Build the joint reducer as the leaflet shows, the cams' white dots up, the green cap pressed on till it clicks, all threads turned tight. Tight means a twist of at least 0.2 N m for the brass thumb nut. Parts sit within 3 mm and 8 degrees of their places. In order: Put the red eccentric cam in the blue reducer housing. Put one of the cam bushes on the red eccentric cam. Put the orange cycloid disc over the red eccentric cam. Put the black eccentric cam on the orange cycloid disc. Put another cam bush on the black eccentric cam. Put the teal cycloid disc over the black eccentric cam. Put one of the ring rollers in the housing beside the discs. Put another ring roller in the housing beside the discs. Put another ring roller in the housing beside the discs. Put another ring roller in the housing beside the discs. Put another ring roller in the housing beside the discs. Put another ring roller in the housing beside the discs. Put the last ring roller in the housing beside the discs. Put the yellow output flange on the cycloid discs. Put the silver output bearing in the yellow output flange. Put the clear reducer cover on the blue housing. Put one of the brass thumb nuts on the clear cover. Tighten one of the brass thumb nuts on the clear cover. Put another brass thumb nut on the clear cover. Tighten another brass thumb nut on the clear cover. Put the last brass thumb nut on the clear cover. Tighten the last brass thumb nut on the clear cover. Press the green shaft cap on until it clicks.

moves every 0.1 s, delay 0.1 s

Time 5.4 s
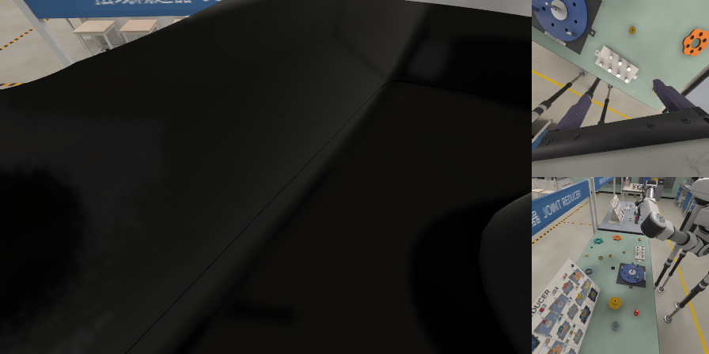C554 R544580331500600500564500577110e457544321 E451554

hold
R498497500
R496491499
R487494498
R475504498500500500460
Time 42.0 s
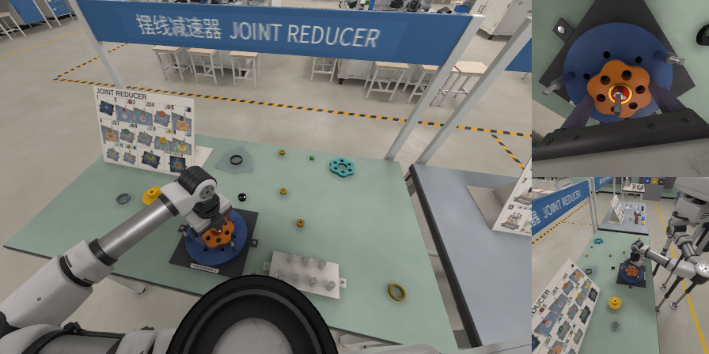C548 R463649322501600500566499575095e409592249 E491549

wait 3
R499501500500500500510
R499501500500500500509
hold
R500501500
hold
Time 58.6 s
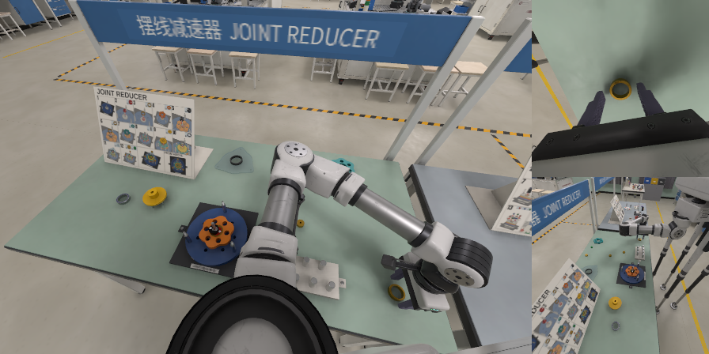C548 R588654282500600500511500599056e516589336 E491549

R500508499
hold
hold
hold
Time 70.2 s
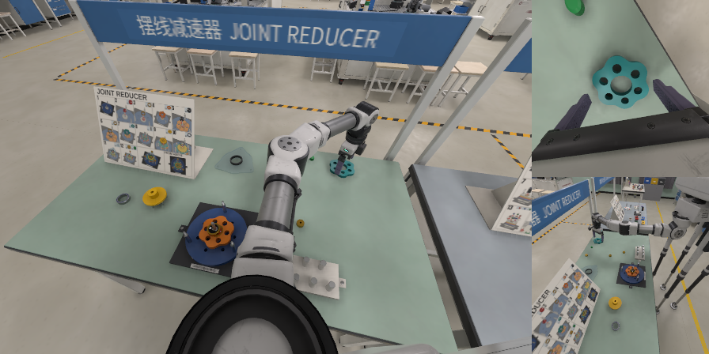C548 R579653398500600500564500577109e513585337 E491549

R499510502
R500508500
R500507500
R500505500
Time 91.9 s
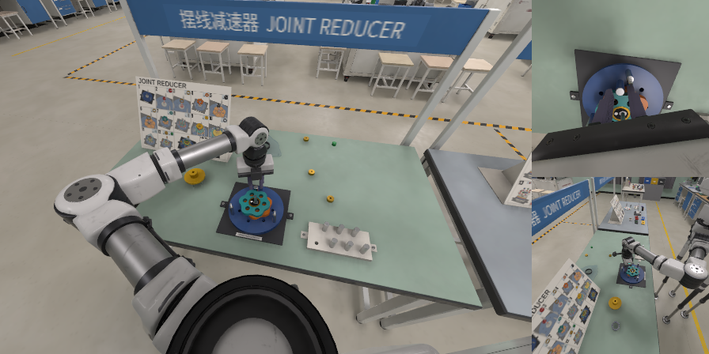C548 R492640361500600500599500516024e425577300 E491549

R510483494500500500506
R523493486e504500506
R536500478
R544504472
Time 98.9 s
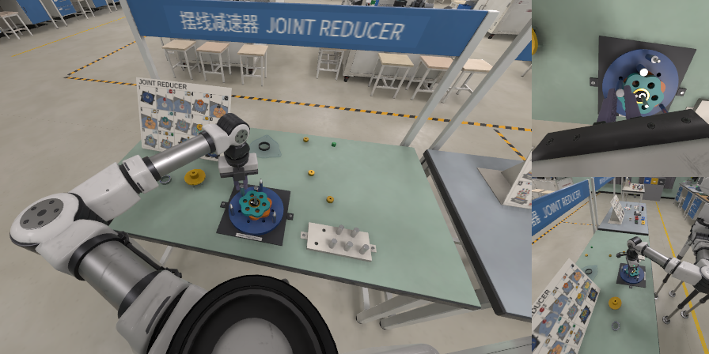C548 R480637355500600501599500516014e418578289 E491549

R500505500
R500505500
R501505500
R501506500
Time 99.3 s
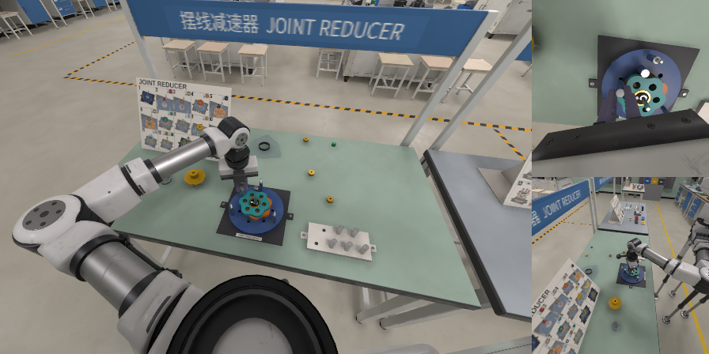C548 R480639355500600501599500516014e418579289 E491549

R500506500
R500505500
R500505500
R500505500
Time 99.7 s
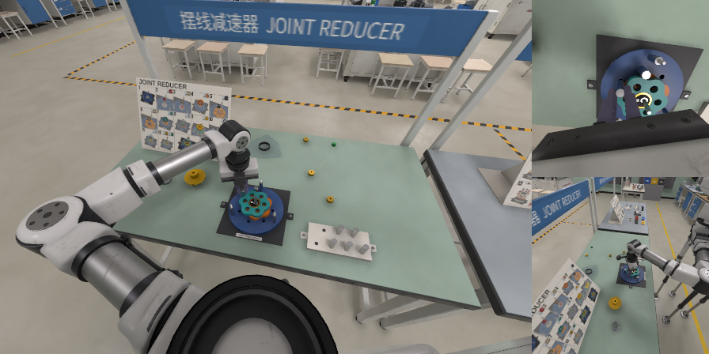C548 R480642355500600501599500516014e418580289 E491549

R500505500
R500505500
R500506500
R500506500
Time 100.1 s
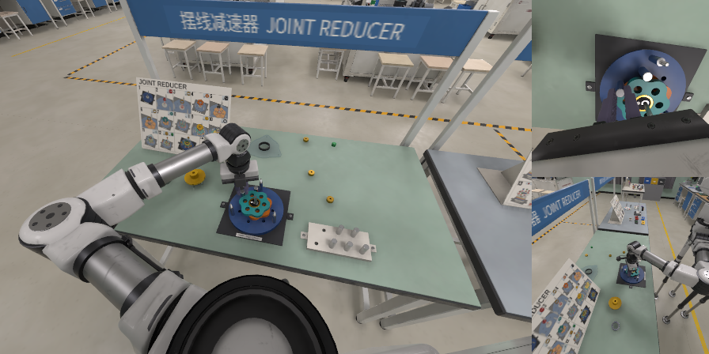C548 R480644355500600501599500516014e418582289 E491549

R500505499
hold
R500501500
hold
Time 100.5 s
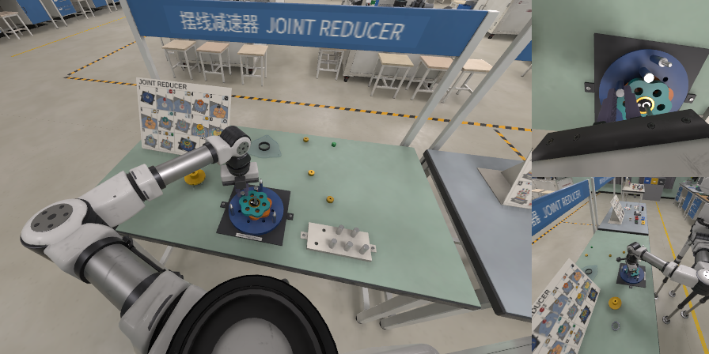C548 R480645355500600501599500516014e418582289 E491549

hold
R500501500500500500510
hold
hold
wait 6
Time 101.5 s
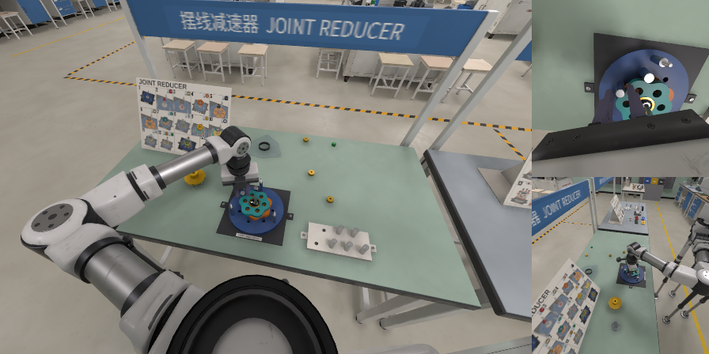C548 R480646355500600501599500516024e418582289 E491549

hold
R502489499e499498502
R505478497500500501500e500492502
R513473492
R521475487500500500506
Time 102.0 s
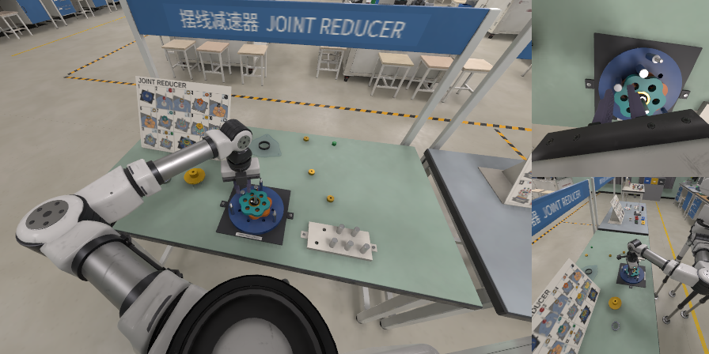C548 R483637353499600501599500516024e419578290 E491549

R530484482
R536493478
R543499474
R547501471
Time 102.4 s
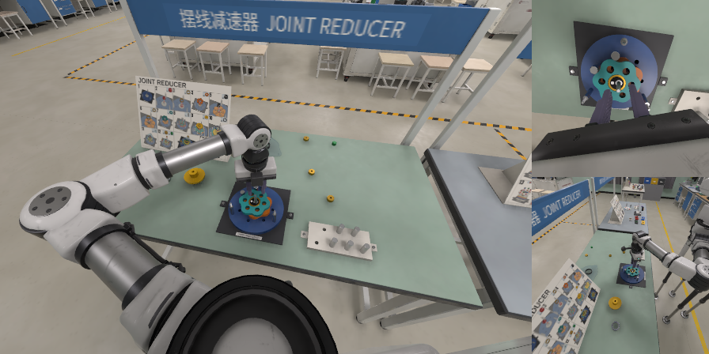C548 R498632344500600501599500516030e422575295 E491549

R549503470
R550505470499500500500e524503532
R550506470e527506534
R549507471
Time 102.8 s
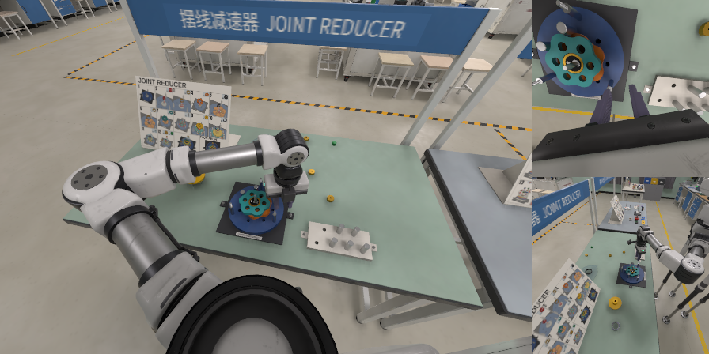C548 R518635332499600501599501516030e432576309 E491549

R549507471
R549508470499500499500
R549507470
R547507472
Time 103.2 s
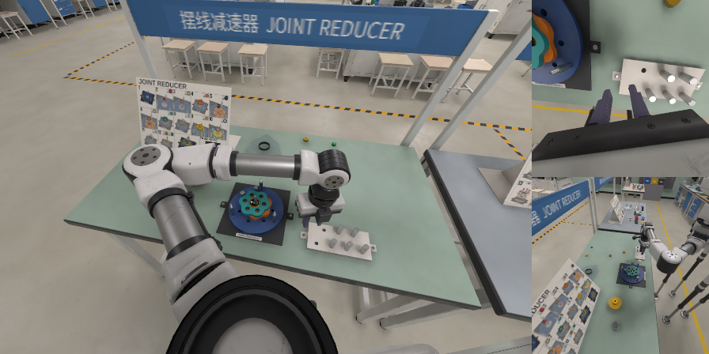C548 R536638321500600500599500516030e444578320 E491549

R536509478
R524511485
R512507493
hold
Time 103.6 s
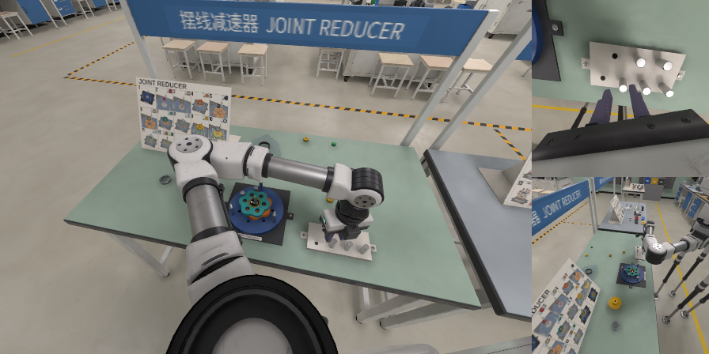C548 R550642313499600500599501516030e461579330 E491549

hold
hold
hold
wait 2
R500505500
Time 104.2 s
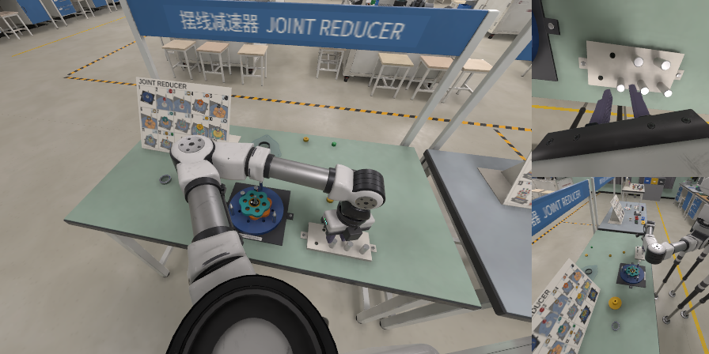C548 R550642313500600500599500516030e462580330 E491549

R501509500
R501511500
R500509500
R500505500
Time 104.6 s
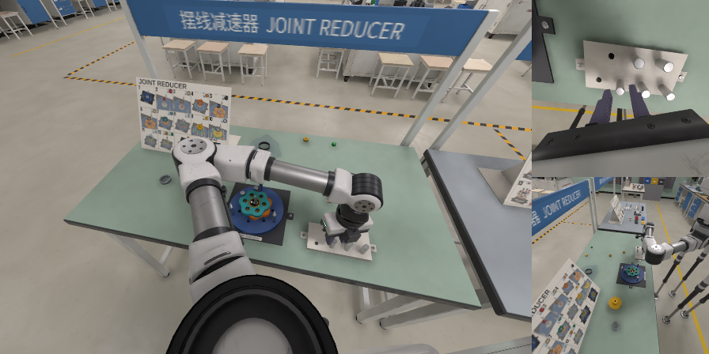C548 R551646313500600500599500516030e462581330 E491549

R500502500
hold
R500500500500500500469
hold
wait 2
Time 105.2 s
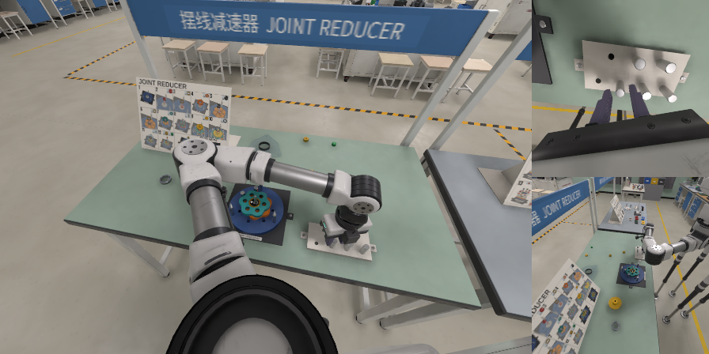C548 R551646313500600500599500516030e462582330 E491549

hold
hold
hold
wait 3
R499490501
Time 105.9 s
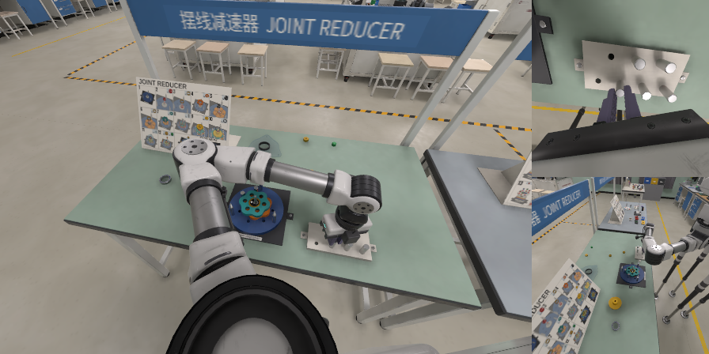C548 R551646313500600500599500516014e462582330 E491549

R497481502
R492481507
R486487513e482498493
R475490523
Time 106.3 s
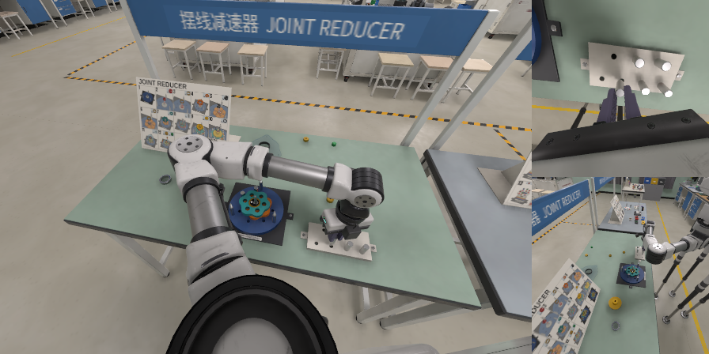C548 R548640315500600500599500516014e458579329 E491549

R466491531
R461492535
R461492536
R461492536
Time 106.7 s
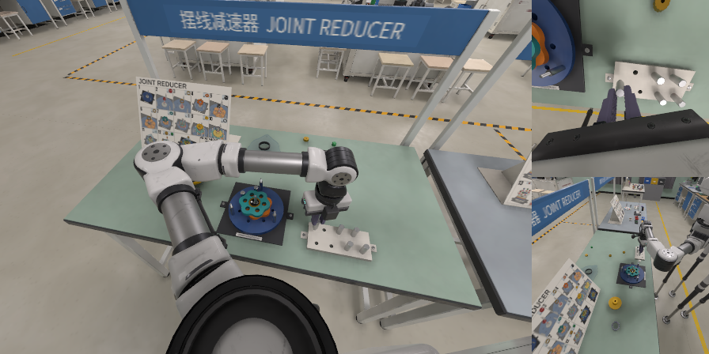C548 R536637326500600500599500516014e446578321 E491549

R461492536
R461492536
R462492536
R462492535
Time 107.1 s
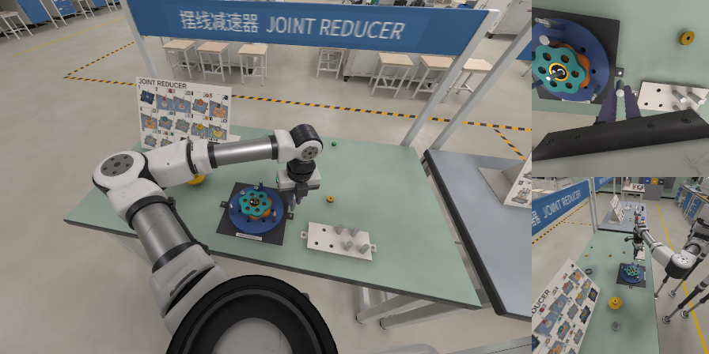C548 R520633341500600500599500516014e435576312 E491549

R464494533
R472500525
R483505516
R492505508
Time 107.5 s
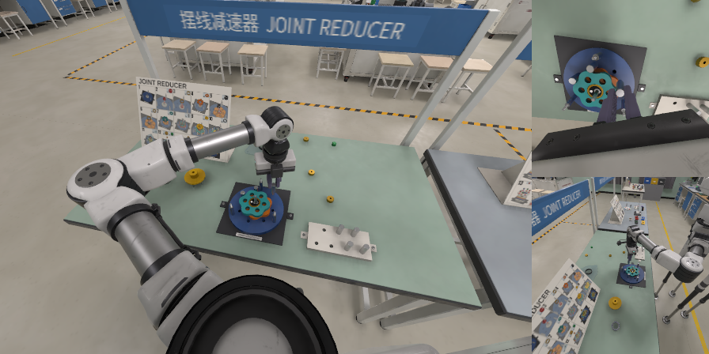C548 R505632355500600499599500516014e429575305 E491549

hold
hold
hold
hold
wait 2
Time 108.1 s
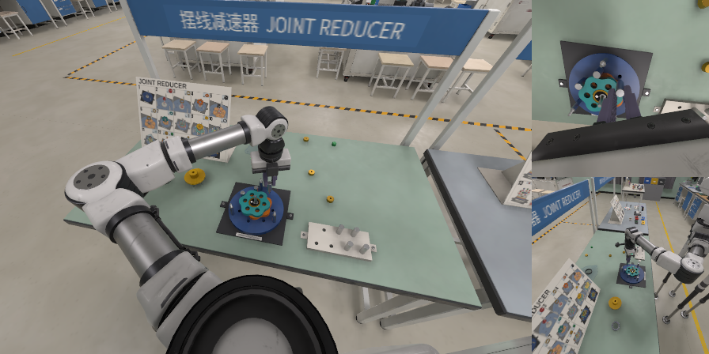C548 R503633356500600500599500516014e429576305 E491549

R500501500
R499503499
R499505499
R500505500
R500505500
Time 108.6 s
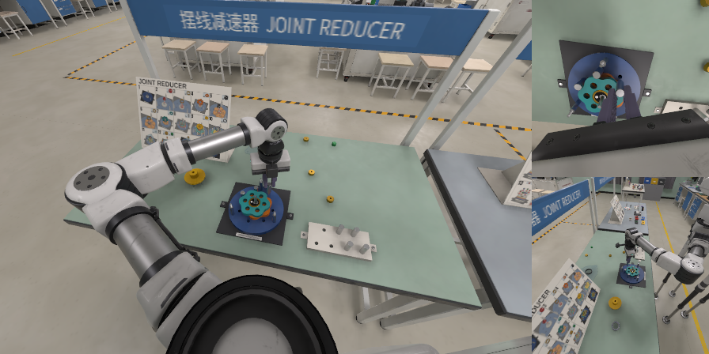C548 R503635356500600500599500516014e429576305 E491549

R500506500
R500506500501500500500
R500505500e499508500
R499505500e499507499
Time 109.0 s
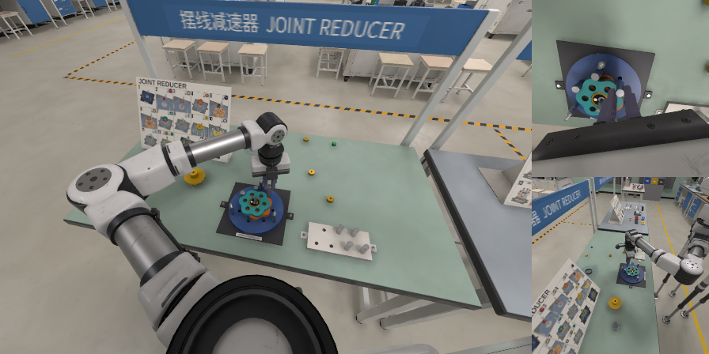C548 R503637356500600501599500516014e428578305 E491549

R499505500
R500505500
R500505500
R500506500
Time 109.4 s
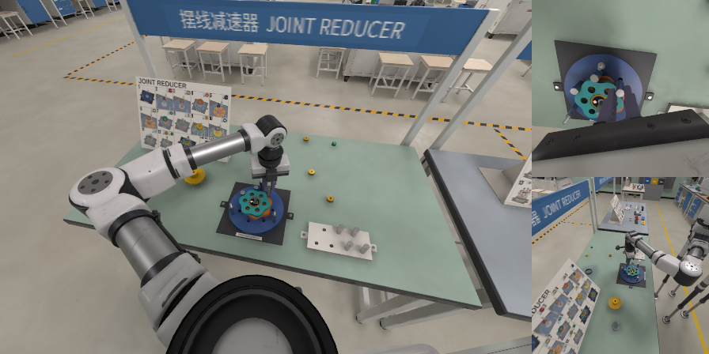C548 R503639356500600501599500516014e428579305 E491549

R500506499
R500505499
R499505500
R499505501
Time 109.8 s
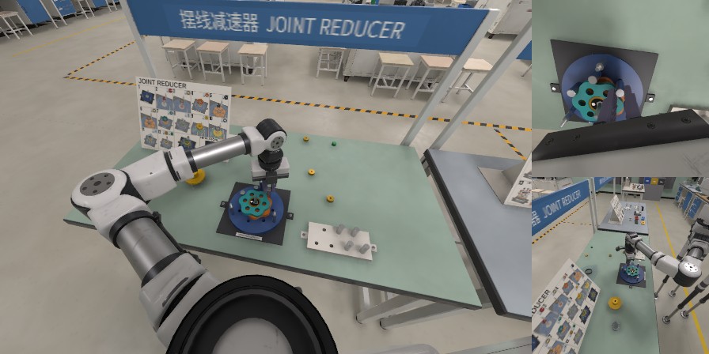C548 R503641355500600501599500516014e428580305 E491549

R500505500
R500505500
R500506500
R500505500
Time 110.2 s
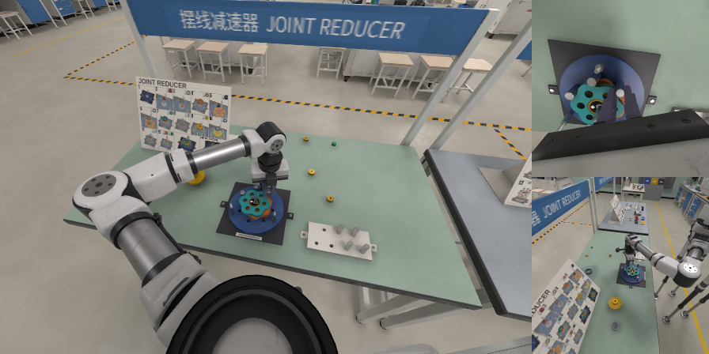C548 R503644356500600501599500516014e428582305 E491549

R500503500
hold
hold
R500501500500500500510
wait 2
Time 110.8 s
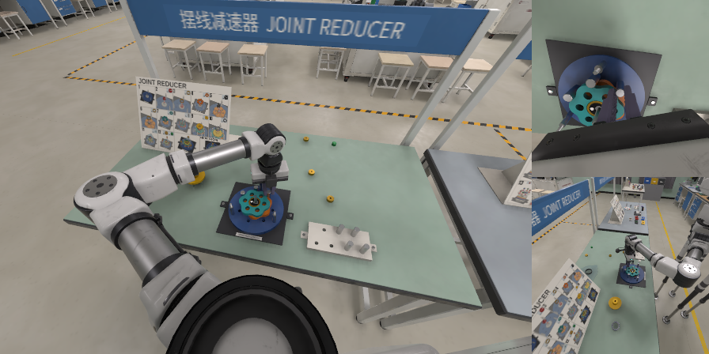C548 R503644356500600501599500516014e428582305 E491549

hold
hold
hold
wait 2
R502492499
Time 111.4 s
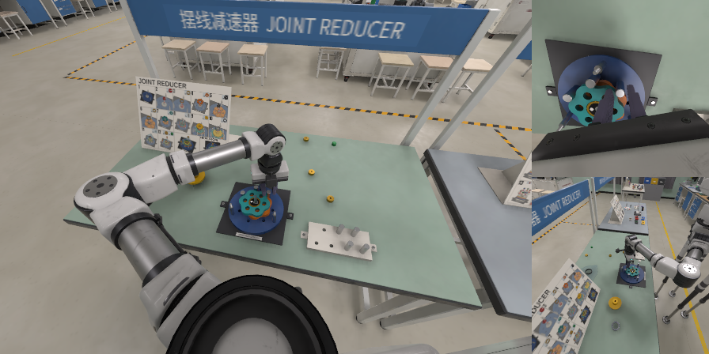C548 R503645356500600501599500516024e428582304 E491549

R505484497
R511486493
R519492489500500500506
R531497483
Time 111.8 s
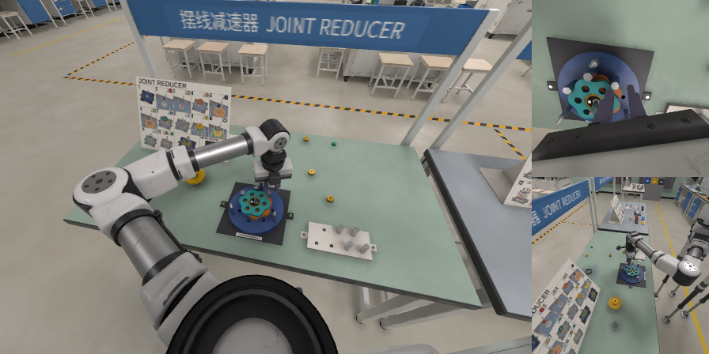C548 R507640353500600501599500516024e430580306 E491549

R540499477499500500500
R545500474
R545501474
R545501474e528504524
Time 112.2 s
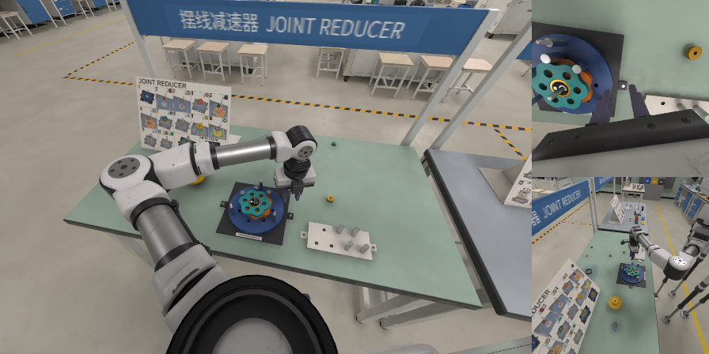C548 R523639344500600500599500516030e436579313 E491549

R545500474e533504525
R545500474e536502525
R545500474e539501524
R545499474e541502522
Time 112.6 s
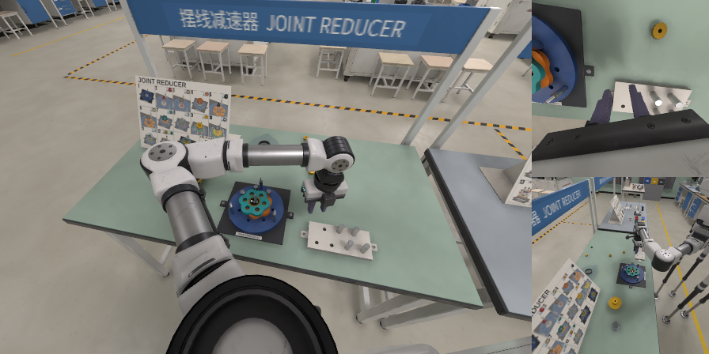C548 R542638333499600500599501516030e450579324 E491549

R542501476
R532504482
R520507488
R509505494
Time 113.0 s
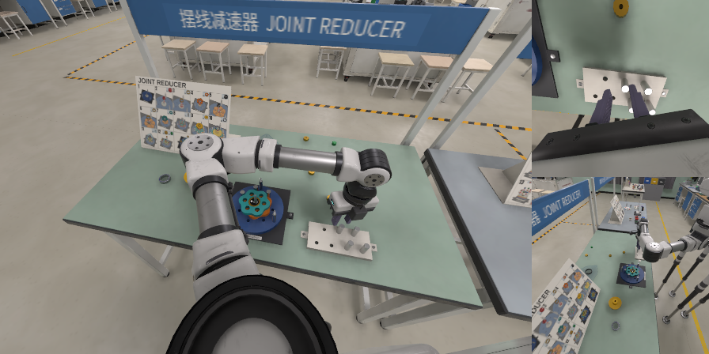C548 R558640324499600500599501516030e468580333 E491549

hold
hold
R500500501
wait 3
R500505501
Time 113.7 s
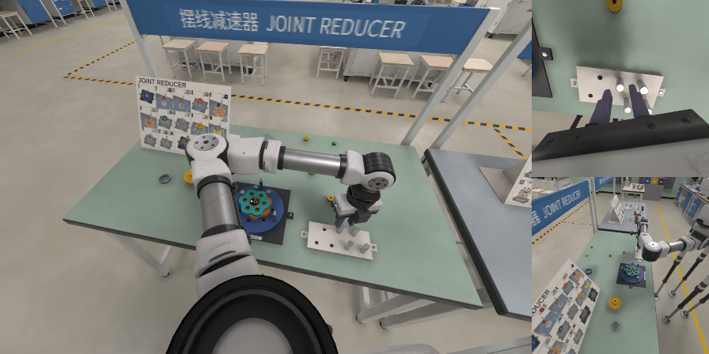C548 R559641324500600500599500516030e469581333 E491549

R500510501
R500511501
R500510500
R500506500
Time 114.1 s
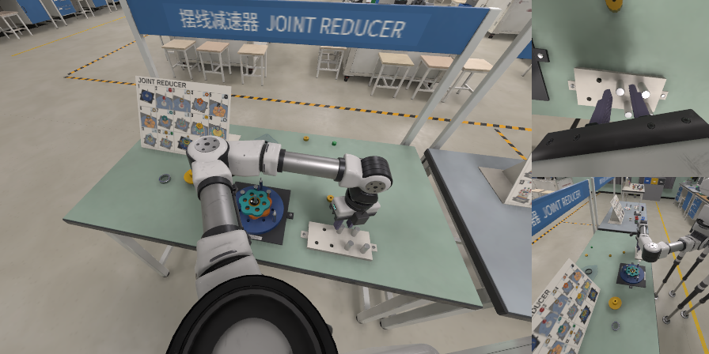C548 R559645324500600500599500516030e469583333 E491549

R500502500
hold
R500500500500500500469
hold
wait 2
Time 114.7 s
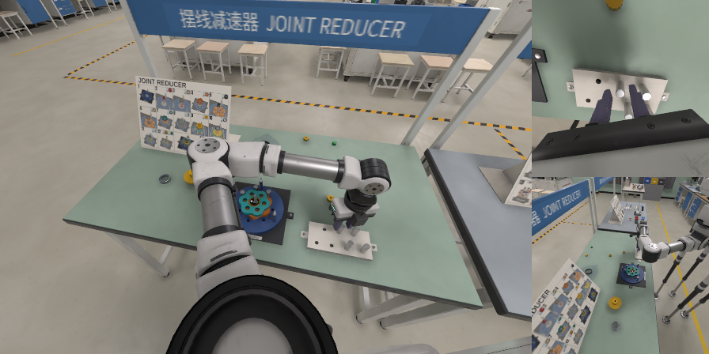C548 R559645324500600500599500516019e469583333 E491549

hold
hold
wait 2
R498489500
R496479501500498500500
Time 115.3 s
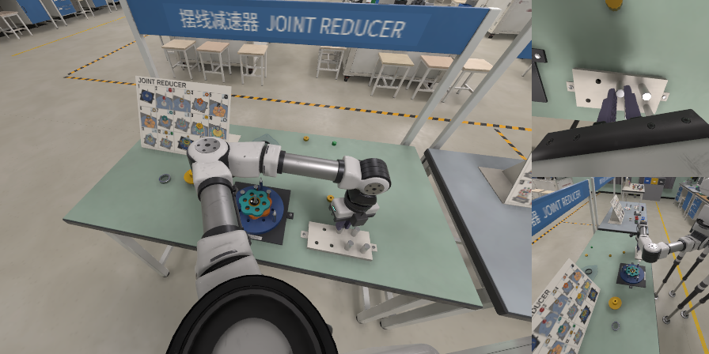C548 R558644324500600500599500516014e469582333 E491549

R487478503500494500500
R477482505500489500500
R463484508499484500500
R454483511499479500500
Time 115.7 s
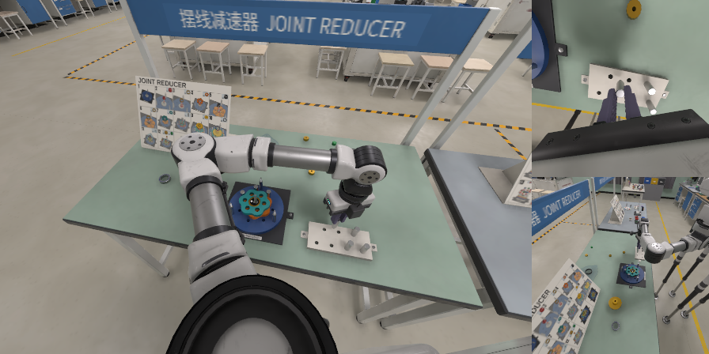C548 R552636326500600500596500527014e463579331 E491549

R448482511500476500500e451494471
R448481512500476500500e453496468
R448482512500476500500
R448483512500476500500
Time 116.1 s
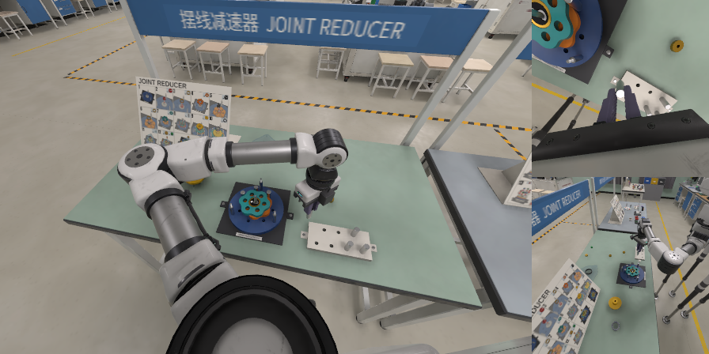C548 R527629331501600500579499561014e438576315 E491549

R449484511500477501500
R450487512500477501500
R449494512500477500500
R447502513500476500500
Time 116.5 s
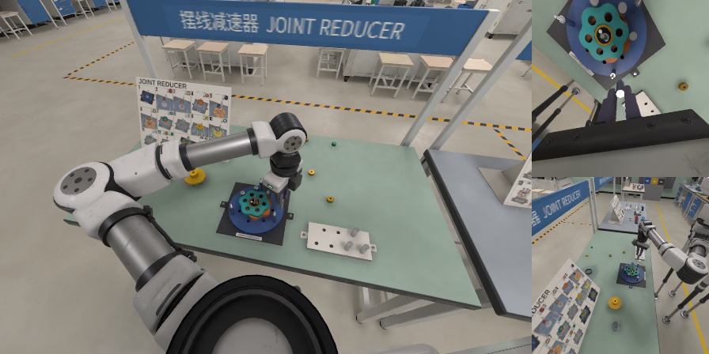C548 R509624335501600500558500582014e427574303 E491549

R446506513500475500500
R447508513500475501500
R453509511500478501500
R461510509500482500500
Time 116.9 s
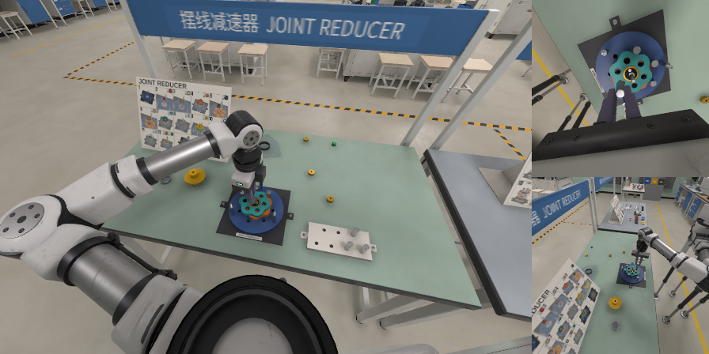C548 R484627341501600500522500598014e415576283 E491549

R474514506500489500500
R487516503500494500500e497511493
R496511501
hold
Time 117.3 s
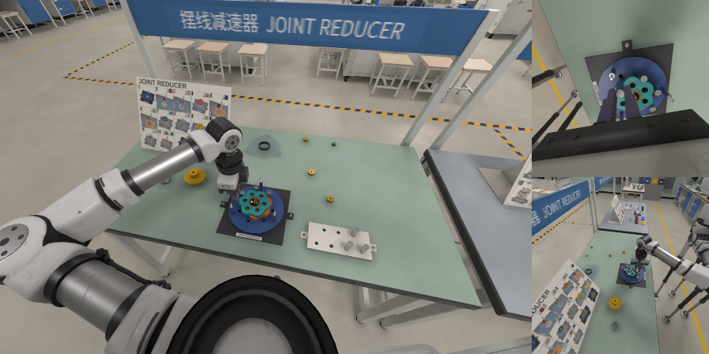C548 R477632343501600500510500599014e413578279 E491549

R500500500
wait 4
R501501500
R501503500500500501500
R501505501
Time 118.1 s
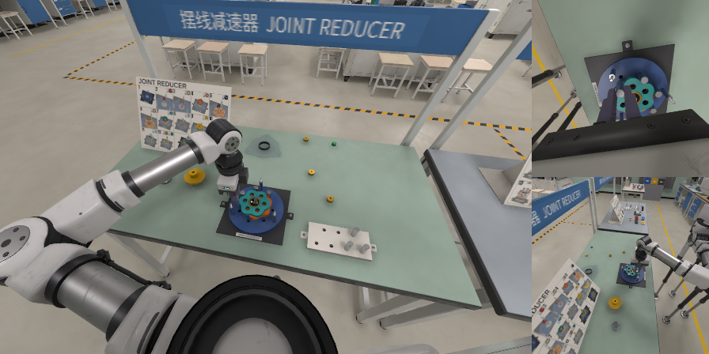C548 R477633343501600500511500599014e414579279 E491549

R501505501
R501505500
R501505500
R500506500
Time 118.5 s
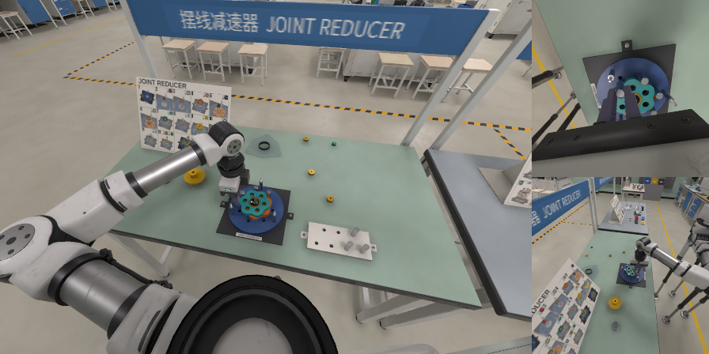C548 R478635343500600500511500599014e414580279 E491549

R500506500
R500505500
R500505500
R500505500
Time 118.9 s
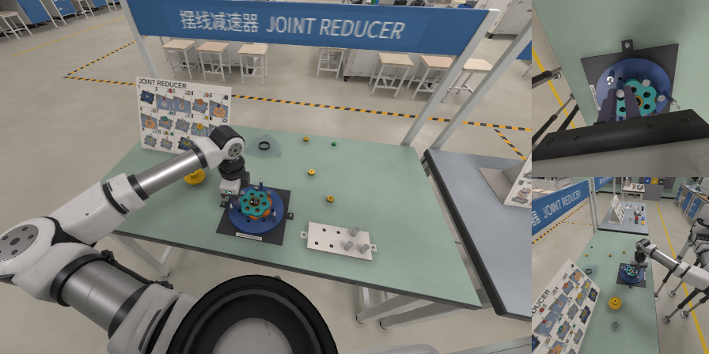C548 R478637343500600500511500599014e414581279 E491549

R500506500
R501506500
R501505500
R500505500
